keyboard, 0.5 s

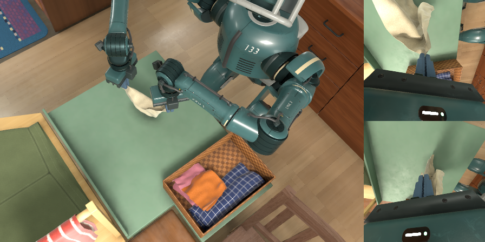R -145 1008 596, 0 100 0, 45 0 89, 2. L 4 1007 510, 0 100 0, 97 0 23, 2. Base. Camera 1212, 4 91 42, 100 -4 0

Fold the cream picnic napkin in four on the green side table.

R> a15 r36 w20 e9 x2 L> a34 r34 s13 e6 z2
